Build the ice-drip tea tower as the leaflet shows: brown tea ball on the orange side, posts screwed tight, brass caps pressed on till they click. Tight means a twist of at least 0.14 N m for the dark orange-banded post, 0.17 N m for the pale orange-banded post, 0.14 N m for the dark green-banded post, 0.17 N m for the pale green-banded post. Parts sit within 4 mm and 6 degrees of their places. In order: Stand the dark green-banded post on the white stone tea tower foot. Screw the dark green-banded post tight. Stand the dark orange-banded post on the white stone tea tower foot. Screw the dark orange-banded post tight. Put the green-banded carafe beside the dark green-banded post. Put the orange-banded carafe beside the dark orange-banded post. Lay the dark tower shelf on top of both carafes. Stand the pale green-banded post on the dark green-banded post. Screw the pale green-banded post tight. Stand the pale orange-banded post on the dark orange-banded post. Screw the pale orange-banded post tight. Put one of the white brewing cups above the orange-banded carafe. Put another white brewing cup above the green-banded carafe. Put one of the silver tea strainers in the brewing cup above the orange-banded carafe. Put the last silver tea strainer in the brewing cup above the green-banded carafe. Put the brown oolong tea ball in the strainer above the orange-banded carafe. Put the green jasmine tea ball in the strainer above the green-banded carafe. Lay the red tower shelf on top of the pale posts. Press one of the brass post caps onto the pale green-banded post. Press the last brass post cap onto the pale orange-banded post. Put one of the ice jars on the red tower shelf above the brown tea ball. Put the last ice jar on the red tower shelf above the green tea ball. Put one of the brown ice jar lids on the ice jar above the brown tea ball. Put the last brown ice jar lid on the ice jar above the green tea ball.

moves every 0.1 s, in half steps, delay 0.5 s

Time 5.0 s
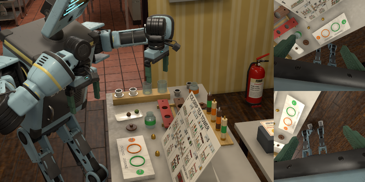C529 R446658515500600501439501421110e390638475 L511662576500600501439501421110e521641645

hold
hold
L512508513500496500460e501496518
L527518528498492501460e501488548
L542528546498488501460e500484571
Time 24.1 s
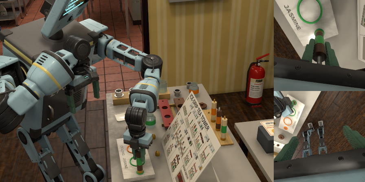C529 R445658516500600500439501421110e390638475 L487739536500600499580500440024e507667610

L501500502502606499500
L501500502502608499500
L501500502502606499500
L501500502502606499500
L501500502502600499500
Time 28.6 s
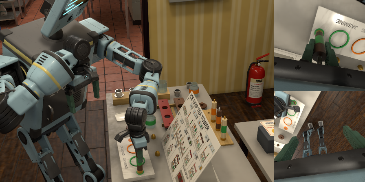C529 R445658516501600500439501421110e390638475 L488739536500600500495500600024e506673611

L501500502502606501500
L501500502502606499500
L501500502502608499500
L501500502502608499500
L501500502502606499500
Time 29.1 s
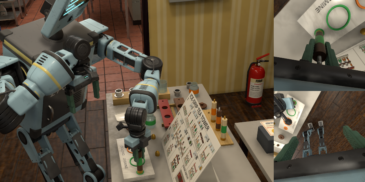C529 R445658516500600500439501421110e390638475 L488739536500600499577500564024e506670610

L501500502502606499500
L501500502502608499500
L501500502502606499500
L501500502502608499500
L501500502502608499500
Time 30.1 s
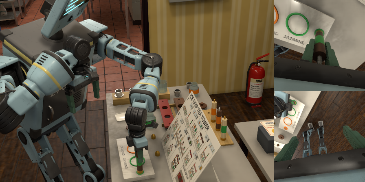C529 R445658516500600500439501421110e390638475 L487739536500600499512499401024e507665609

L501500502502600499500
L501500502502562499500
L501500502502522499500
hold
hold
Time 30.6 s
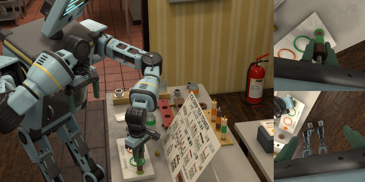C529 R445658516500600500439501421110e390638475 L487739536500600500422500437024e507664609

L501500502502494499510
L501500502502484499508
L500500500502448499500e497494497
L499500498499412498500
L499500498499396498500
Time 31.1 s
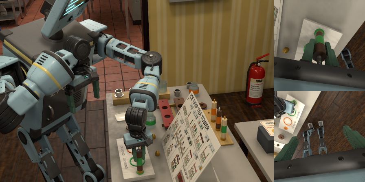C529 R445658516500600500439501421110e390638475 L487739536500600500404500471024e507664609

L498500501500392500500
L500498500500392500500
L500500500500394500500
L500502500499394498500
L500500500499394498500
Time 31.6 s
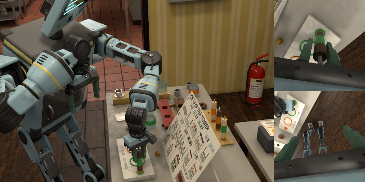C529 R445658516500600500439501421110e390638475 L488739536500600500428500431032e507664608

L500500500500392500500
L500500500500392500500
L500500500499392498500
L500500500499394498500e501502502
L500500500499394498500
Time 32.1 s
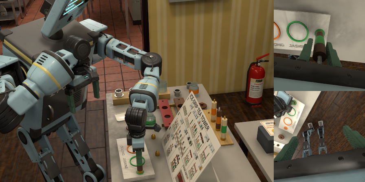C529 R445658516500600500439501421110e390638475 L487739536500600500522500402032e507666609

L500500500499394498500
L500500500500394500500
L500500500498394501500
L501502502499392498500
L500500500499394498500
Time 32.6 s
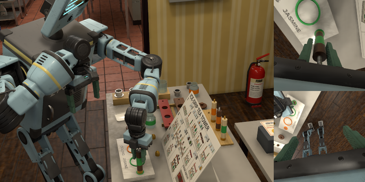C529 R445658516500600500439501421110e390638475 L488739536500600501595500468032e506667609

L499500498499394498500
L500500500500392500500e498506501
L500500500500394500500
L500500500499394498500
L501502502499394498500
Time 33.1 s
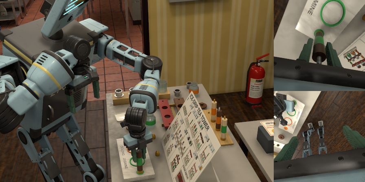C529 R445658516500600500439501421110e390638475 L488739536500600500577500564032e506671610

L500500500500402500486
L500500500500444500500
L500500500500494500500
L499500502500548500500
L498500501500588500500
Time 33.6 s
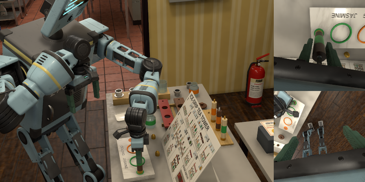C529 R445658516500600500439501421110e390638475 L487739536500600500485500599032e505673611

L498500501502606501500
L499500502502608501490
L499500502502606501500
L499500502502606501500
L499500502502604501500
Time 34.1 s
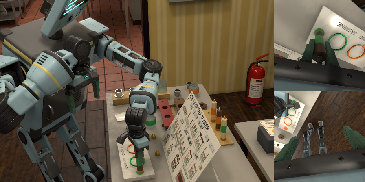C529 R445658516500600500439501421110e390638475 L488739536500600500475500597024e506673611

L499500502502606501500
L499500502502606501500
L499500502502606501500
L501500502504604501500
L501500502504606499500
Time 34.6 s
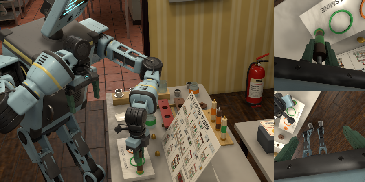C529 R445658516500600500439501421110e390638475 L488739536500600499569500572024e506670610

L501500502502606499500
L501500502502606499500
L501500502502606499500
L501500502502606499500
L501500502502606499500
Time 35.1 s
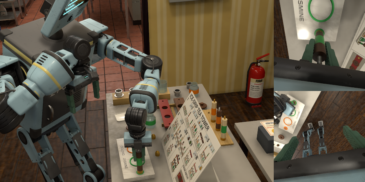C529 R445658516500600500439501421110e390638475 L487739535500600500598500480024e506668610

L501498502502604499500
L501498502502604499500e500486494
L501498502502606499500
L501498502502606499500
L502498501502604499500
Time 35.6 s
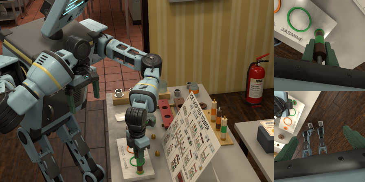C529 R445658516500600500439501421110e390638475 L487739536500600499534499406024e507666609

L501498502502588499500
L501500502502570499500
L500500500502562499500
L500500500502558499500
L500500500500536500500
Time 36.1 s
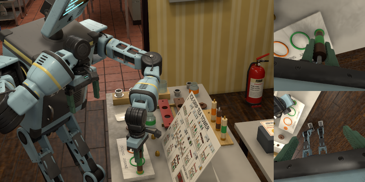C529 R445658516500600500439501421110e390638475 L487739536500600500440500420025e507664608

hold
hold
L500500500500502500512
hold
hold
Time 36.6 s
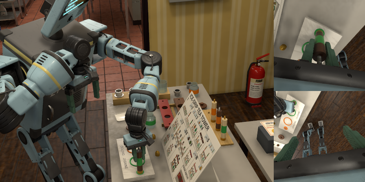C529 R445658516500600500439501421110e390638475 L487739536500600500405500469024e507663608

hold
hold
hold
L500478500
L500454500
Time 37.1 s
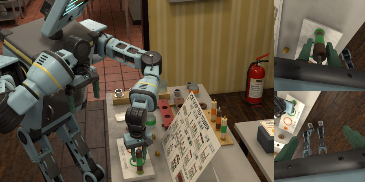C529 R445658516500600500439501421110e390638475 L487739536500600500404500472036e507663608

L502426499
L506410505500498500512
L528404519500490500500
L550412538502484499500
L568426549500478500500
L577440557500474500500e530462568
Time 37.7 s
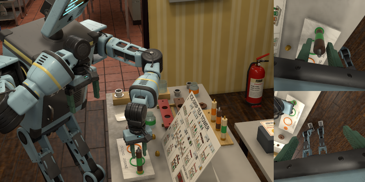C529 R445658516500600500439501421110e390638475 L487730536500600500404500472036e508658609

L580450562500474500500e526466569
L582454562500474500500
L585458563502474501500
L585464565502472501500
L585466565500472500500
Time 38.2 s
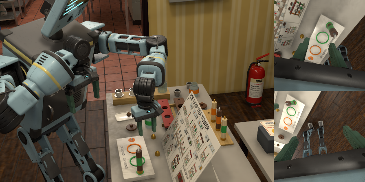C529 R445658516500600500439501421110e390638475 L502708546501600500410500456048e516646623

L587468564499472498500
L588472566502472499500
L590476566502472499500e501488546
L590480566500472500500e500488542
L590482566500470500500
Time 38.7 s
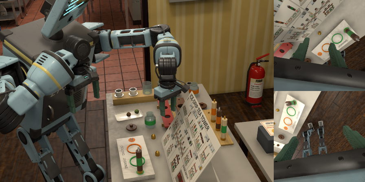C529 R445658516501600500439501421110e390638475 L525696564500600500424500435048e520641642

L588488566502472499500
L588492566501472498500
L586506567499472498500
L583524564500474500500
L556562542500482500500
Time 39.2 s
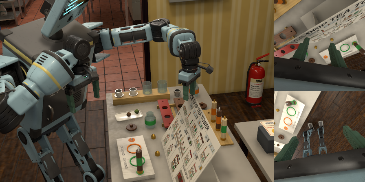C529 R445658516501600500439501421110e390638475 L548690580500600500442500418048e521639652

L526596519501492498500
L508606506501498498500
L502598501
L499574498
L498548499e500514494
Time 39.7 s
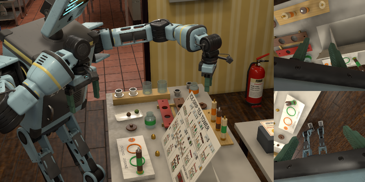C529 R445658516501600500439501421110e390638475 L572695598499600500466499406048e521643657

L498524501
L500506500
hold
hold
hold
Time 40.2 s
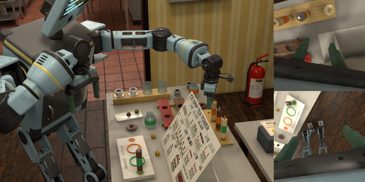C529 R445658516500600500439501421110e390638475 L573717599500600500467500406048e521652656

B501505500
B502513500
B504521501
B505526501
B505528501
B504525501
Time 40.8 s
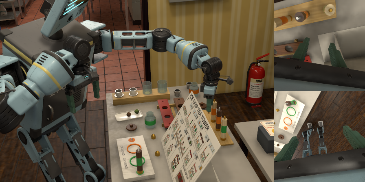C529 R445658516501600501439501421110e390638476 L573719599501600500467500406048e522652656

B503519500
B502512500
hold
hold
hold
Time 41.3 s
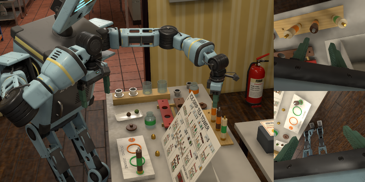C529 R456658526500600500439500421110e401638485 L584719609500600500467500405048e531652666

hold
hold
L503510503500498500500
L503518503500496500500
L501520502500496500500
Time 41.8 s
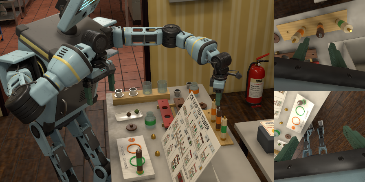C529 R458658528500600500439501421110e403638487 L585719611500600500467500405048e534652668

L501516502500496500500
L501510502
hold
hold
hold
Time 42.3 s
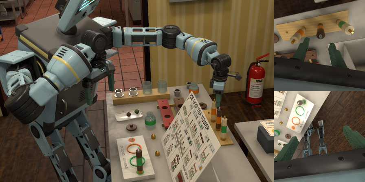C529 R458658528500600500439501421110e403638487 L586722612500600500470500405048e534654668

L507514494
L509528489499500502500
L506542492
L504548499
L500554500
L500552500
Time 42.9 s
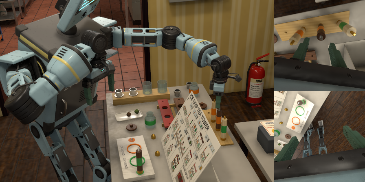C529 R458658528501600500439501421110e403638487 L587724611500600500471500404048e534655667

L500544500
L500532500
L500518500
hold
hold
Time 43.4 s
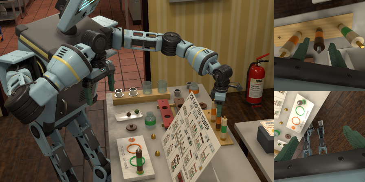C529 R458658528500600500439501421110e403638487 L587738610499600499471499404048e533662661

L500500500500500500470
hold
hold
hold
hold
hold
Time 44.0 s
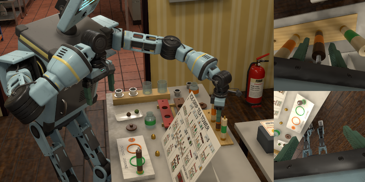C529 R458658528501600500439501421110e403638487 L587742610499600499471499404048e532665660

hold
L500500500500500500490
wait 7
L500480500
L500456500502500499500
L496430501
L487416506500498500500
L463428515500494500500
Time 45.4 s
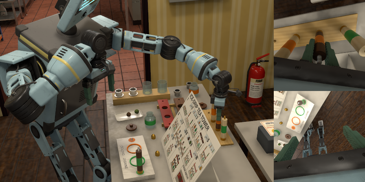C529 R458658528500600500439501421110e403638487 L587742610499600499471499404024e532665660

L438450524501492502500
L423464528501490502500
L404470529498488501500e488474582
L391480527498486501500
L386488522499484502500
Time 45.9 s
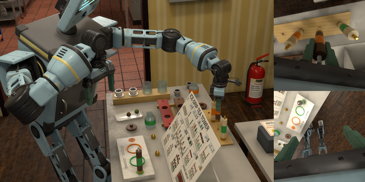C529 R458658528500600501439501421110e403638487 L583725612500600500473500404024e533655670

L385492514501484502500
L385494504501484502500
L382498496501484502500
L385504489501484502500e499498504
L386506480501484502500e506498486
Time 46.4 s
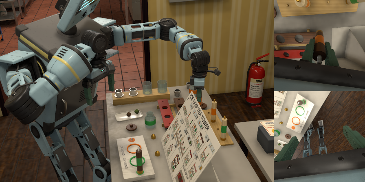C529 R458658528500600501439501421110e403638487 L557718620501600500484500401024e529650692

L387506470501484502500e514504467
L390510463500484500500e518508445
L394512455500484500500e521510428
L398512450499484502500e519514412
L401516443499486502500e516518394
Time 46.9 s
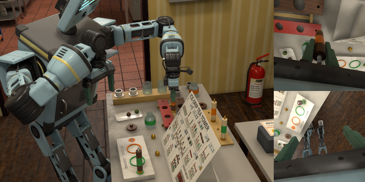C529 R458658528500600500439501421110e403638487 L526718618501600500499500400024e528650695

L408518441500486500500e510520387
L417520442500486500500e500524390
L438518449498490501500e492522413
L457520466498494501500
L478516481
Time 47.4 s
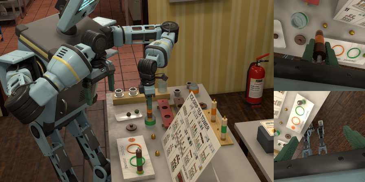C529 R458658528500600500439501421110e403638487 L497721606500600500514500401024e533653673

L492508494500498500500
L499500498
hold
hold
L491520498
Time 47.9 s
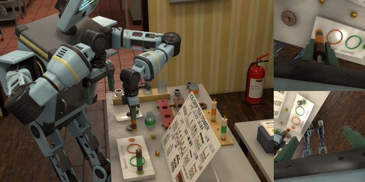C529 R458658528500600500439501421110e403638487 L481726595500600500522500402024e532658653

L482540497501500502500
L485544498
L494536500
L496532501
L500522500
L500512500
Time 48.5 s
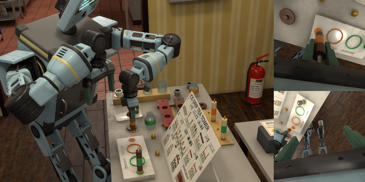C529 R458658528500600500439501421110e403638487 L480730594500600500523500403024e531662650

L500504500
hold
hold
L500504500500546500500
L500504500500592500500e503474487
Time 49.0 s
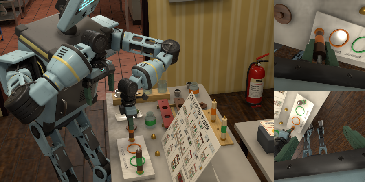C529 R458658528500600500439501421110e403638487 L478738594500600500523500403024e530667649

L500504500500608500500
L500504500500610500500
L500504500498610501500
L500504500498608501500e500470485
L500504500500608500500
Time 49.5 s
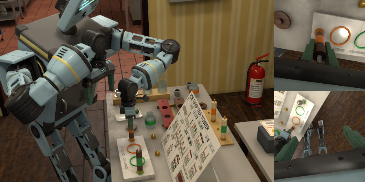C529 R458658528500600500439501421110e403638487 L478738594500600500489500401024e531664648

L500504500500610500500
L500504500498610501500
L500502500498608501500
L500502500498608501500e496472485
L500504500498602501510
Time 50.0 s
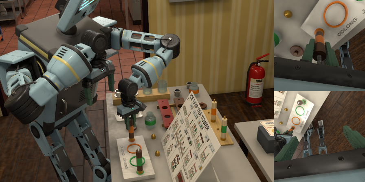C529 R458658528500600500439501421110e403638487 L478738594500600500409500458024e531656644

L500504500500560500508
L502502499500508500500
L500500500500454500500
L500500500500416500500
L500500500500400500500
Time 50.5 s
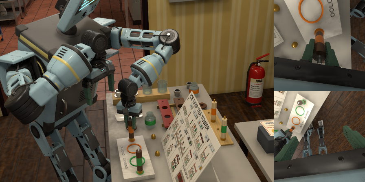C529 R458658528500600500439501421110e403638487 L478739594500600500416500555028e530649640

L500500500500396500500e501524512
L500500500500398500500
L502500499500398500500
L500502500500398500500
L500500500500396500500e501522510
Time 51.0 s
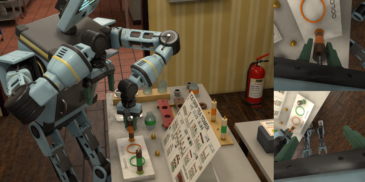C529 R458658528501600500439501421110e403638487 L478739594500600500401500512032e531653643

L500500500500396500500
L498500501500398500500
L500500500500398500500
L500502500500398500500e497524511
L500502500502398499500
